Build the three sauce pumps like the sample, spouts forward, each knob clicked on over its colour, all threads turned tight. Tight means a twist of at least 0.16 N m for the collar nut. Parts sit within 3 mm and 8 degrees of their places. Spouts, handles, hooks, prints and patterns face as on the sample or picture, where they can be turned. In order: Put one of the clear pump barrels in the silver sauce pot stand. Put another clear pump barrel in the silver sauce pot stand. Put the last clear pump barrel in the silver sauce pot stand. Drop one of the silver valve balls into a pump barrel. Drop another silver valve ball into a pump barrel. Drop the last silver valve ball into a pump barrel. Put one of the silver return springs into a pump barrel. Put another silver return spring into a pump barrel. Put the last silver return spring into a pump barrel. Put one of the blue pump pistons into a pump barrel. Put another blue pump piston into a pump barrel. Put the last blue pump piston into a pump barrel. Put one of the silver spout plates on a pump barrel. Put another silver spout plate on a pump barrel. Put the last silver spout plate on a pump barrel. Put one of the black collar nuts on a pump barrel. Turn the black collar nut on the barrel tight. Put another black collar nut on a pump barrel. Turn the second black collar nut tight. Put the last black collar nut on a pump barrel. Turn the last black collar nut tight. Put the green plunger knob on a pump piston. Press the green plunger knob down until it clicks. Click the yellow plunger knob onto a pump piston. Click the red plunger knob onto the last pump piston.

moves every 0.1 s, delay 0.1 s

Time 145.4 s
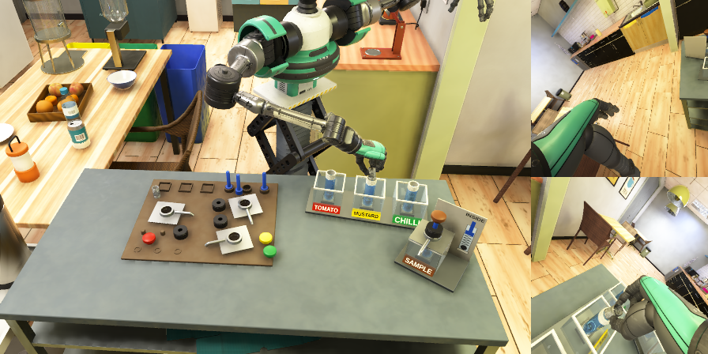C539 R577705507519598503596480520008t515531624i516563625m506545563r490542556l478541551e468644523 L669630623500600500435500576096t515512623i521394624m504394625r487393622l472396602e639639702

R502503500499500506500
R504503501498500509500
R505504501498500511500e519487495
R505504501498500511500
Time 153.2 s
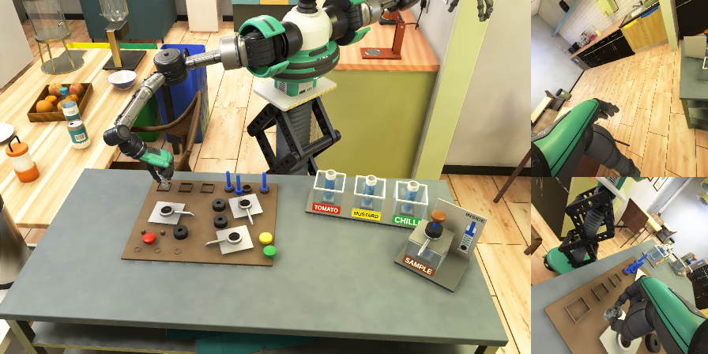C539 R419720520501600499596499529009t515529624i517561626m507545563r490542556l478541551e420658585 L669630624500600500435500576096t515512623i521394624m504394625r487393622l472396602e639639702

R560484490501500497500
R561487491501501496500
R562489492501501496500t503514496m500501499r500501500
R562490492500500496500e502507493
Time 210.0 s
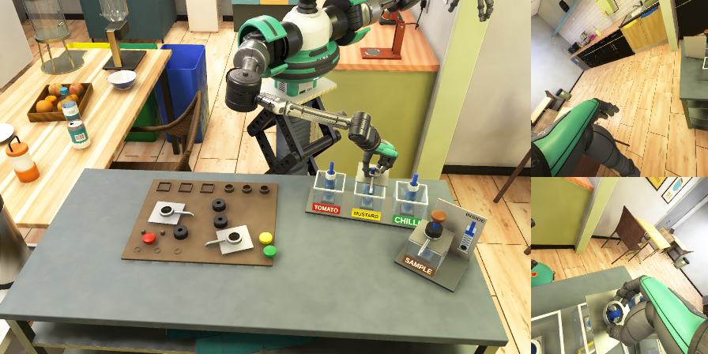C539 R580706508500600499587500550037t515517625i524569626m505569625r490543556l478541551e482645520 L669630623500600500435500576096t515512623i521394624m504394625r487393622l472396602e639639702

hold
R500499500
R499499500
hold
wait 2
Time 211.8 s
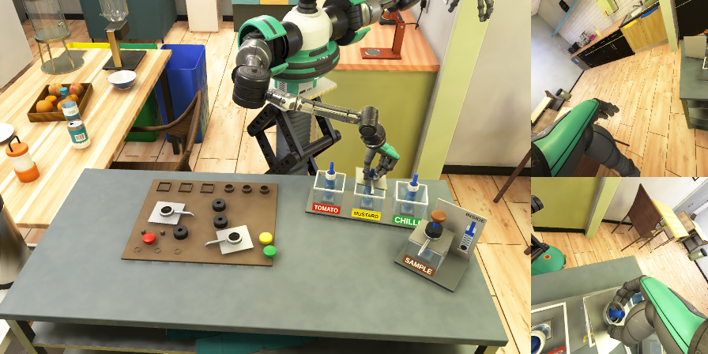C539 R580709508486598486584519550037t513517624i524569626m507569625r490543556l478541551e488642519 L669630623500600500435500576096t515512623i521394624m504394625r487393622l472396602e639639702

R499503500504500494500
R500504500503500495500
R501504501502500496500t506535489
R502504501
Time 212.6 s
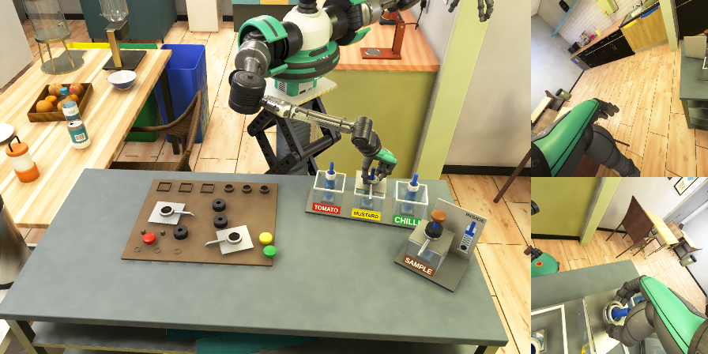C539 R580714508495600492586508551037t515517624i524569626m507569625r490543556l478541551e485646519 L669630623500600500435500576096t515512623i521394624m504394625r487393622l472396602e639639702

R496503498500500499500
R497503499
R499503501e500497500
R501502502
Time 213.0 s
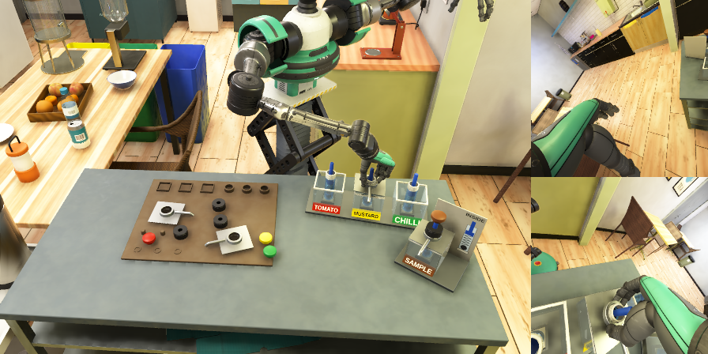C539 R579716508496600492586507551037t515517624i524569626m507569625r490543556l478541551e484647519 L669630623500600500435500576096t515512623i521394624m504394625r487393622l472396602e639639702

R503500502500500500500
R503500502501500499500
R501501501501500498500
R499502500502500497500
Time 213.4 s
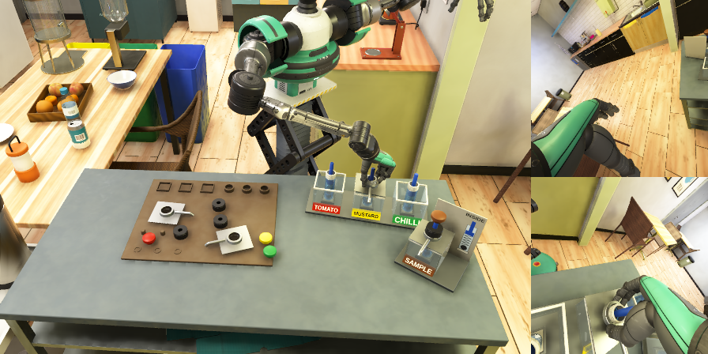C539 R580716508497600493586506551037t516516624i524569626m507568625r490543556l478541551e485647519 L669630623500600500435500576096t515512623i521394624m504394625r487393622l472396602e639639702

R498502499502500496500
R498502499502500497500
R498502499501500498500
R498501500501500499500
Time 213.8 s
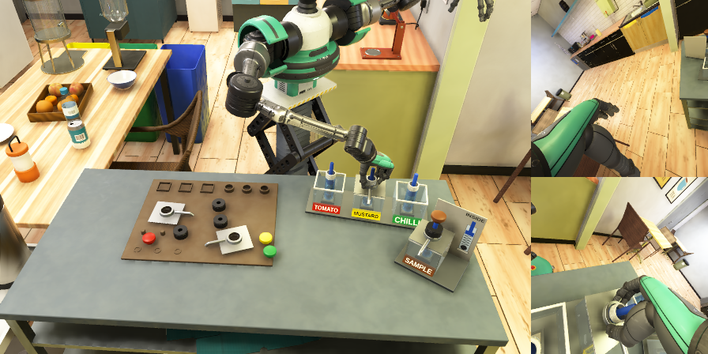C539 R580717508502600496586500551037t516516624i524569626m507568625r490543556l478541551e483649520 L669630623500600500435500576096t515512623i521394624m504394625r487393622l472396602e639639702

R499501500
R499501500500500500500
hold
hold
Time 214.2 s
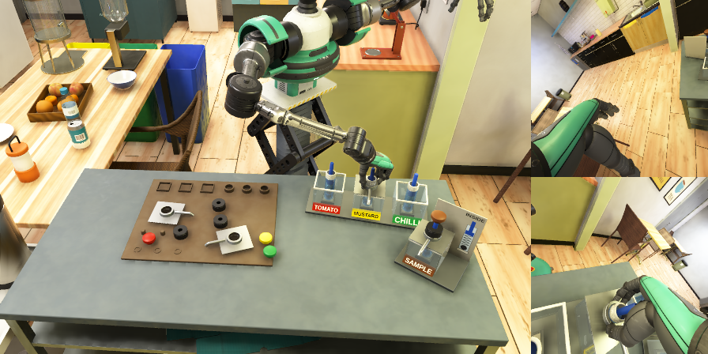C539 R580717508503600497586499551037t516516624i524569626m507568625r490543556l478541551e482649520 L669630623500600500435500576096t515512623i521394624m504394625r487393622l472396602e639639702

R499503500t502524495i498487497m500491497
Rt500506499i499497499m500498499
Rt500499500i500501500m500501500
R499502500t500499500i500501500m500501500
Rt500498500i500502500m500501500
R499500500t500498500i500503500m500502500
R499494500t500495500i500509500m500508500r500499502l500499501
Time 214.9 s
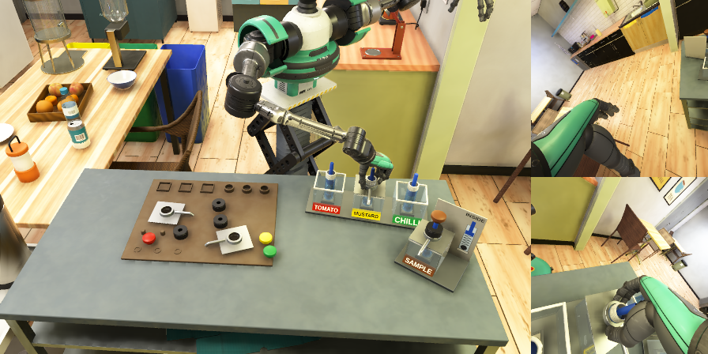C539 R580717508503600497586499551042t515514624i524571625m507570625r490543556l478541551e482649520 L669630623500600500435500576096t515512623i521394624m504394625r487393622l472396602e639639702

R499484500t500492500i499515500m500515500r500497503l501497503
R498468499500503500500t500491500i499516500m500517500r500498506l500498505
R494456498501506500500t500495500i500509500m500510500r500499504
R485451494501510500500t500499500i500503500l500500502e478480505
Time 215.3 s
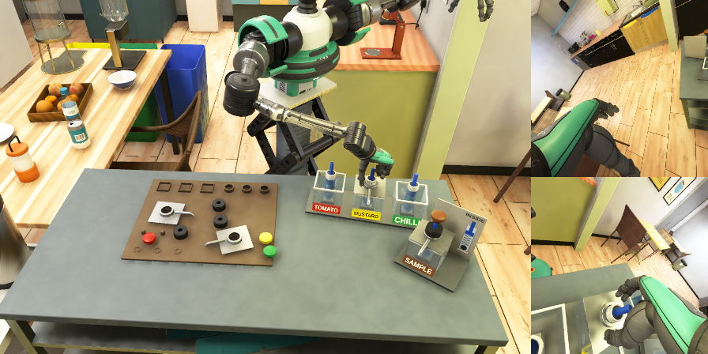C539 R579711508503600497587499550064t515506624i524585626m507585625r490540559l479539554e480647520 L669630623500600500435500576096t515512623i521394624m504394625r487393622l472396602e639639702

R473455491501513500500r500500502l501500502
R460469487501514500500
R449486483501514500500r500500502
R445503481501515500500r500500502l500500502
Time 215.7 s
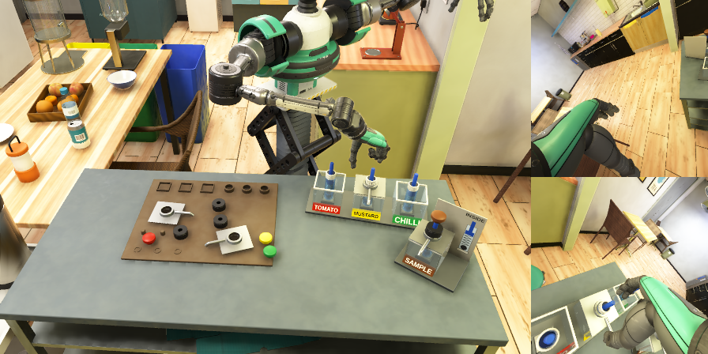C539 R569694505503600497594499535068t515505624i524588626m507588625r490541563l479539557e468641523 L669630624500600500435500576096t515512623i521394624m504394625r487393622l472396602e639639702

R444513480501515501500r500500502
R445520481501515501500r500500502
R446521481501514501500l500500501
R446522482501514501500
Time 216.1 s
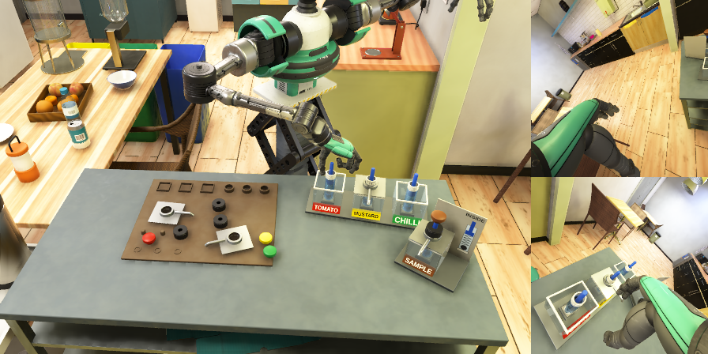C539 R546698496502600498599498515068t515505624i524588626m507588625r490541565l479539559e450645533 L669630623500600500435500576096t515512623i521394624m504394625r487393622l472396602e639639702

R445522482500515501500
R445522481500515500500
R445522481500515500500e479507525
R446522481501515501500e482507524
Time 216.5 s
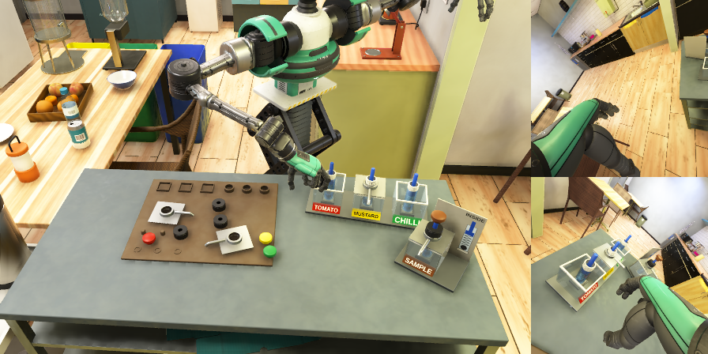C539 R524707489501600498600499494068t515505624i524588626m507588625r490541566l478539559e438647544 L669630623500600500435500576096t515512623i521394624m504394625r487393622l472396602e639639702

R446522482501515501500e486507522
R446521481500515501500e487504520
R446522481500514501500
R445524482500514501500
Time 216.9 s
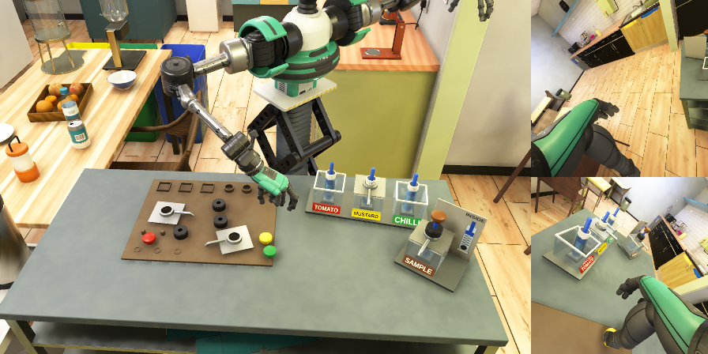C539 R505715482501600499597499475068t515505624i524588626m507588625r490541566l478539559e431650552 L669630623500600499435501576096t515512623i521394624m504394625r487393622l472396602e639639702

R447524482500514501500
R452525483500511501500
R460524486500507501500
R475521491500504500500
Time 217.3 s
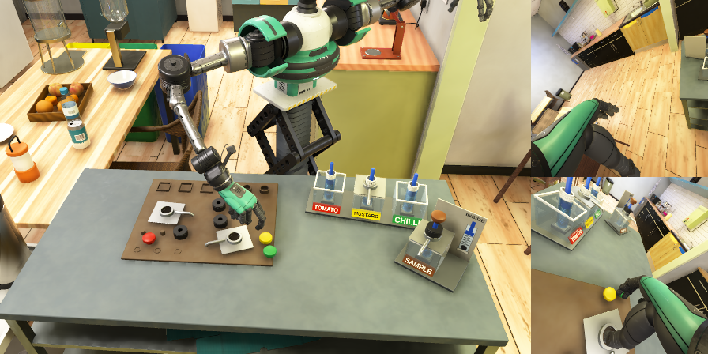C539 R481726474500600500590500456068t515505624i524588626m507588625r490541566l478539559e429651556 L669630623500600500435500576096t515512623i521394624m504394625r487393622l472396602e639639702

R488516496
R497509499
R500504500
hold
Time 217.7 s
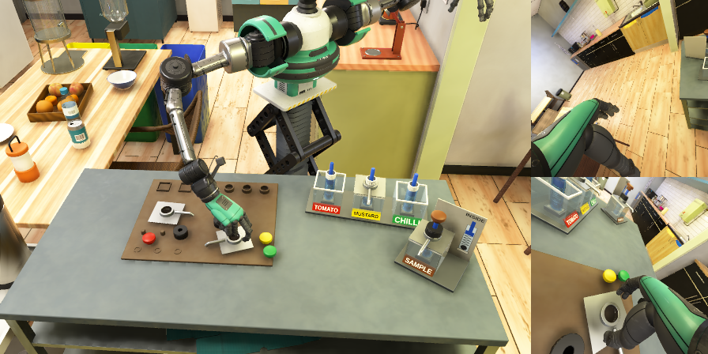C539 R474733471500600500588500452068t515505624i524588626m507588625r490541566l478539559e430651554 L669630623500600500435500576096t515512623i521394624m504394625r487393622l472396602e639639702

R500500500
hold
hold
R500504501499500501500t500505500i500496500m499495500
R500508501
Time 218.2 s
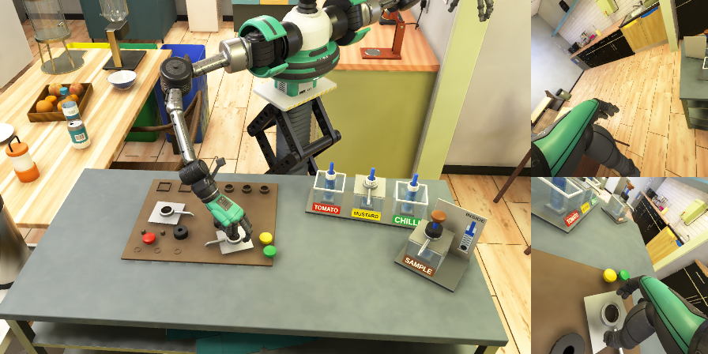C539 R474733471500600500588500452068t515505624i524588626m507588625r490541566l478539559e430651554 L669630623500600500435500576096t515512623i521394624m504394625r487393622l472396602e639639702

R500510501t500505500i500496500m500495500
R500510500t500505500i500495500m500495500
R500508500m500495500
R500505500t500504500i500495500m500495500
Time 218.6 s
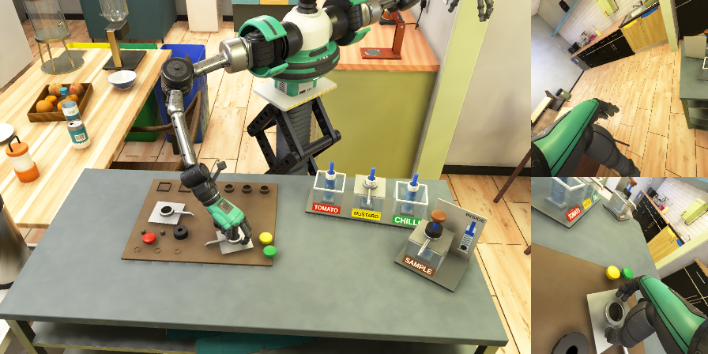C539 R474737471499600499588500452055t515512624i524582626m506581625r490541566l478539559e431651553 L669630623500600500435500576096t515512623i521394624m504394625r487393622l472396602e639639702

Rt500504500i500495500m500495500
Rt500504500i500495500m500495500
Rt500504500i500495500m500495500
Rt500504500i500494500m500495500
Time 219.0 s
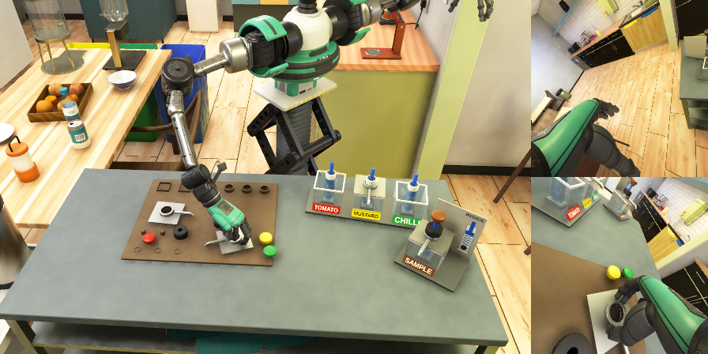C539 R474738471499600499588500452045t515516624i524578626m506575625r490541566l478539559e431651552 L669630624500600500435500576096t515512623i521394624m504394625r487393622l472396602e639639702

Rt500499500m500495500
Ri500494500m500499500
Ri500494500
Ri500494500m500501500
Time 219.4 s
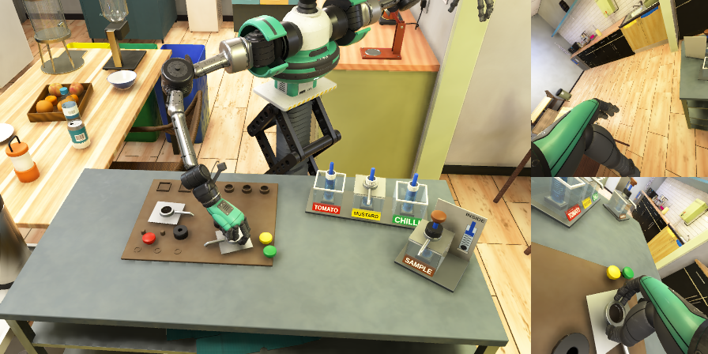C539 R474738471500600499588500452043t515515624i524573626m506572626r490541566l478539559e431651552 L669630623500600500435500576096t515512623i521394624m504394625r487393622l472396602e639639702

Ri500494500
Rt500507499i499496499m500497499
Rt501521496i499491497m500490497r500500498l501501498
Rt503533492i498485496m500485495r500500497
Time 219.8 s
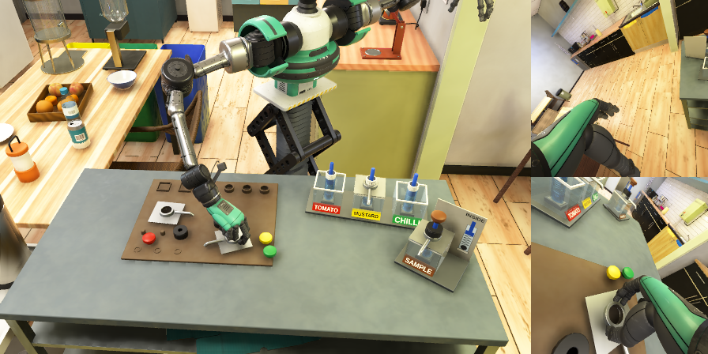C539 R474738471500600499588500452041t515515624i524570626m506571625r490541566l478539559e431651552 L669630624500600500435500576096t515512623i521394624m504394625r487393622l472396602e639639702

Rt503536490i498483495m499485495l501500497
Rt503536490i497482495m499485495r500500497l500500498
Rr500500497l500500498
R500500500m500485494l500500498
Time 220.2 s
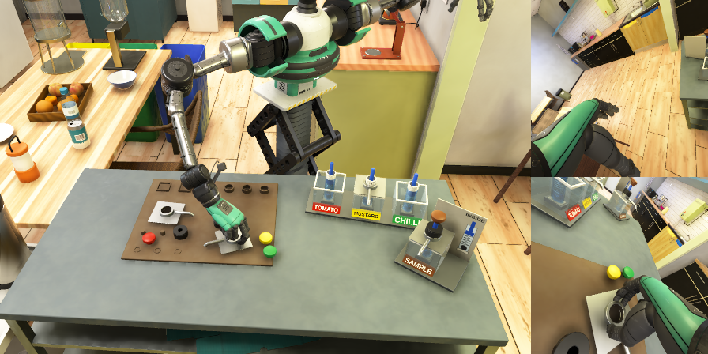C539 R474738471500600499588500452037t515517624i524569625m505570625r490541562l479539556e431651552 L669630624500600500435500576096t515512623i521394624m504394625r487393622l472396602e639639702

R501494500r500500497l501501498
R503485501500499500500
R513472506500495500500i498481494r500501497l500501498
R524463514500490500500e493500512
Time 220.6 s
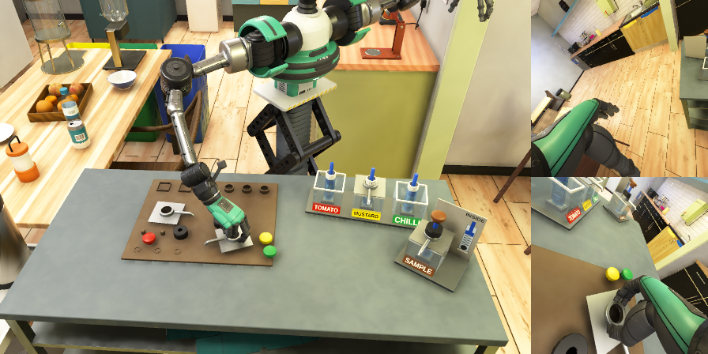C539 R475734472499600499588500453037t515517624i524569626m505570625r491541559l479540554e431651553 L669630623500600500435500576096t515512623i521394624m504394625r487393622l472396602e639639702

R535459521500486500500e494501510
R542461524500483500500t504535489m500484494r499501498l500501498
R547465526500482500500
R548469527500482500500
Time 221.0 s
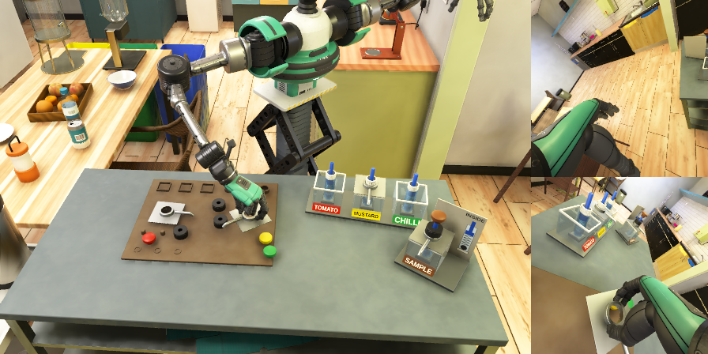C539 R489719480499600498596500472037t515517624i525569625m506570625r490542557l479541552e428651557 L669630623500600500435500576096t515512623i521394624m504394625r487393622l472396602e639639702

R548471528500482500500
R548471528500481500500
R548471528501482500500
R548470528501482500500
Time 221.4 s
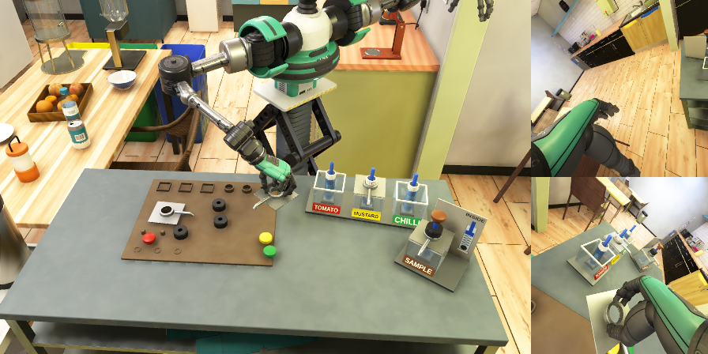C539 R508708491499600498600501498037t515517624i525569625m506570625r490542556l478542551e430650554 L669630623500600500435500576096t515512623i521394624m504394625r487393622l472396602e639639702

R548470528500482499500
R548471528500482499500
R548472528500482500500
R548474528500482500500
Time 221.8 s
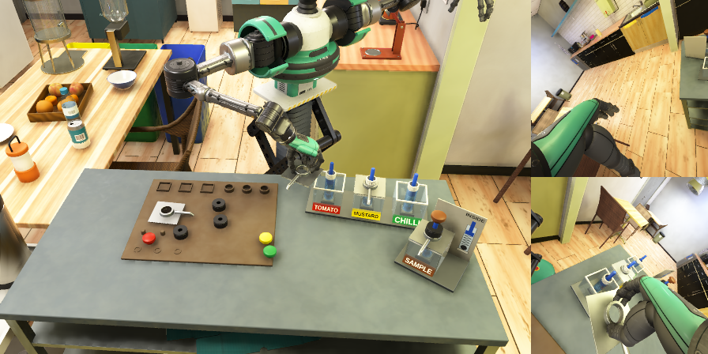C539 R528697503500600498597501523037t515517624i525569625m506570625r490542556l478542551e436648545 L669630623500600500435500576096t515512623i521394624m504394625r487393622l472396602e639639702

R546481527500483500500
R542491525500485500500e529492474
R531508519500488500500e524494481
R519521512500491499500e516497488
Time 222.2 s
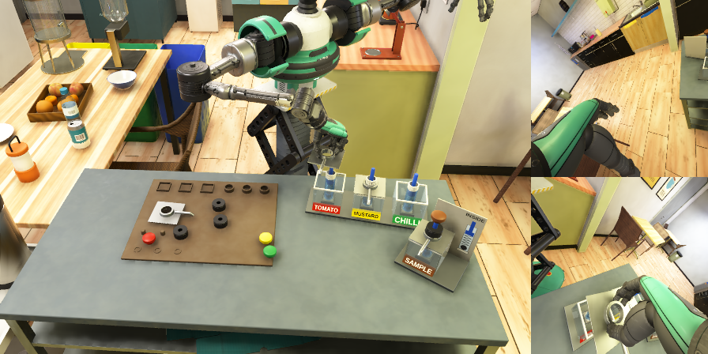C539 R546691513500600498589501545037t515517624i525569625m506570625r490542556l478542551e447645534 L669630623500600500435500576096t515512623i521394624m504394625r487393622l472396602e639639702

R507531505
R501531501500498500500
R499526500500499500500
R500518501
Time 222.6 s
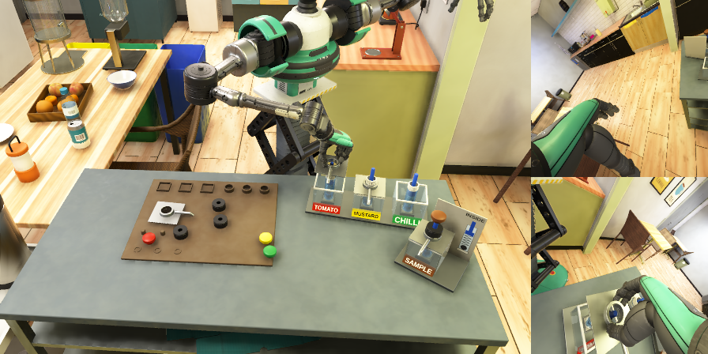C539 R549704515500600498586501551037t515517624i525569625m506570625r490542556l478542551e452645531 L669630623500600500435500576096t515512623i521394624m504394625r487393622l472396602e639639702

R500509501
R500503501
R500500500
hold
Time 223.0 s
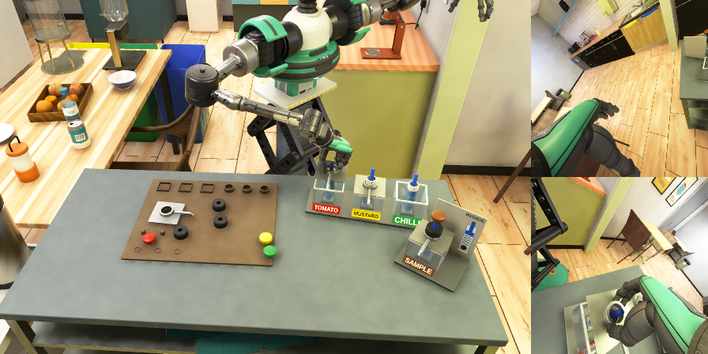C539 R549708516500600498586501551037t515517624i525569625m506570625r490542556l478542551e453646531 L669630623500600500435500576096t515512623i521394624m504394625r487393622l472396602e639639702

hold
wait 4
R499497501
hold
R500497500
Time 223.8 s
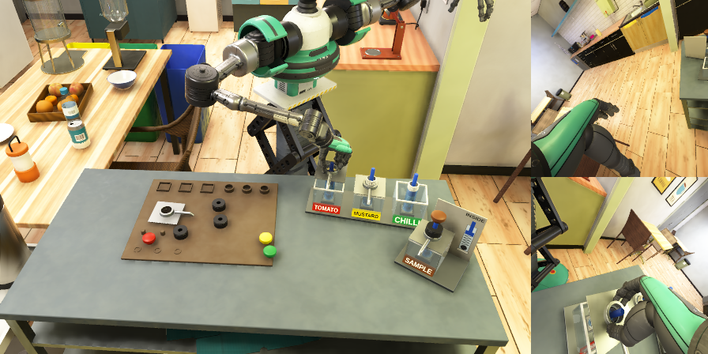C539 R549708516500600498586501551037t515517624i525569625m506570625r490542556l478542551e453646531 L669630623500600500435500576096t515512623i521394624m504394625r487393622l472396602e639639702

hold
hold
R500498501499500499500
R498498504493499496500
R496498506487499493500
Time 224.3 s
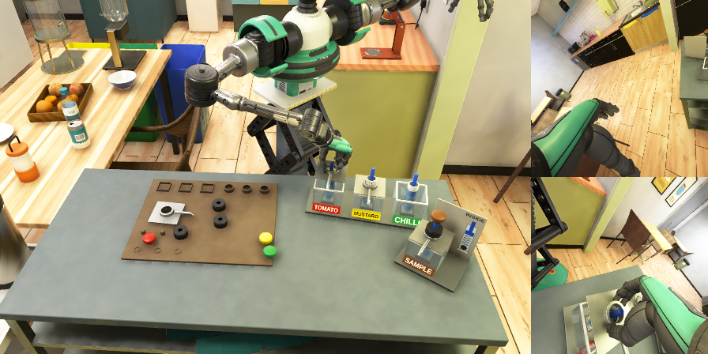C539 R549708515501600497586500551037t515517624i525569625m506570625r490542556l478542551e452646531 L669630623500600500435500576096t515512623i521394624m504394625r487393622l472396602e639639702

R496499506485499492500
R497499505488500492500
R498501503493500495500
R500503501
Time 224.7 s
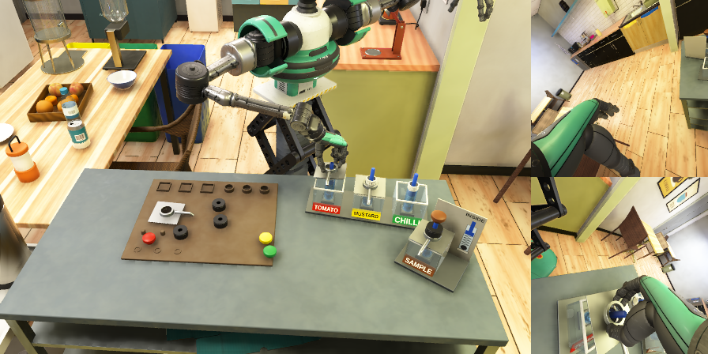C539 R548708517512597479586500551037t515517624i525569625m506570625r490542556l478542551e445647536 L669630623500600500435500576096t515512623i521394624m504394625r487393622l472396602e639639702

R501502499
R502500497
R502499497501500501500
R502500497502500502500
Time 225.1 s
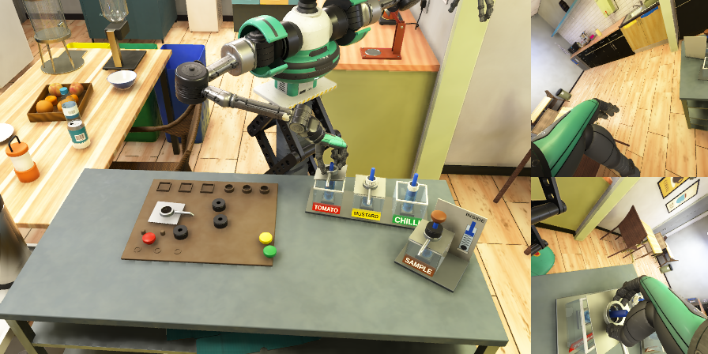C539 R549709516512597478586500551037t515517624i525569625m506570625r490542556l478542551e445647537 L669630623500600500435500576096t515512623i521394624m504394625r487393622l472396602e639639702

R501501498503500503500
R501502499505500503500
R500503501505500503500
R499504501504500503500
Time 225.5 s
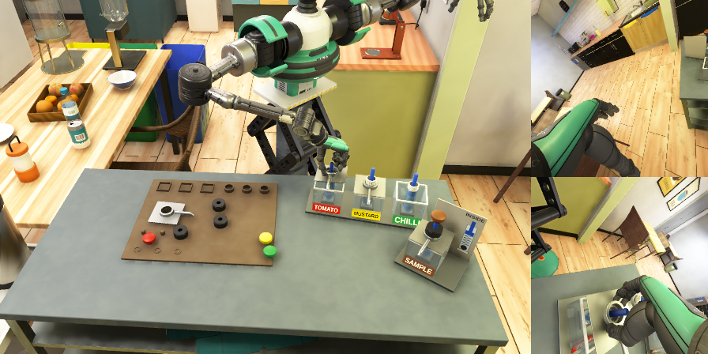C539 R549710515509598484586501551037t515517624i525569625m506570625r490542556l478542551e447647534 L669630623500600500435500576096t515512623i521394624m504394625r487393622l472396602e639639702

R498504502503500502500
R499504502
R499504502
R500504500501500501500
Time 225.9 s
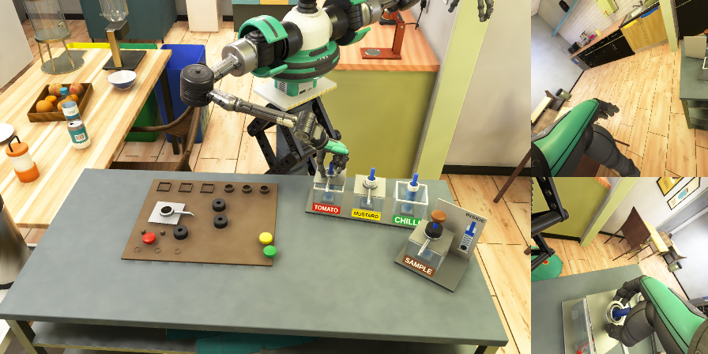C539 R549713516507599488586501552037t515517624i525569625m506570625r490542556l478542551e449648533 L669630623500600500435500576096t515512623i521394624m504394625r487393622l472396602e639639702

R501503498
R502503497
R502503498
R501503499
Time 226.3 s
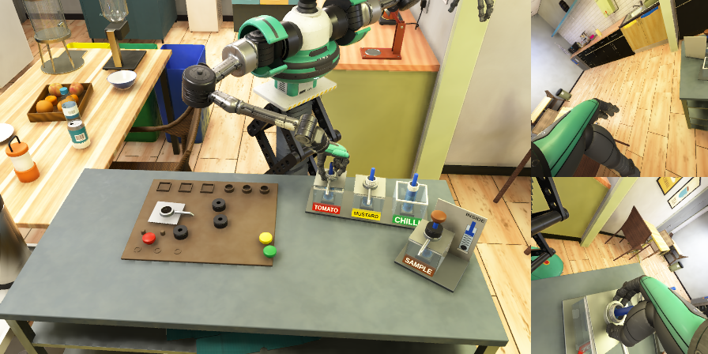C539 R549715515506599489586501551037t515517624i525569625m506570625r490542556l478542551e450648532 L669630623500600500435500576096t515512623i521394624m504394625r487393622l472396602e639639702

R500502501
R498500502
R498500503500500501500
R498501502501500501500
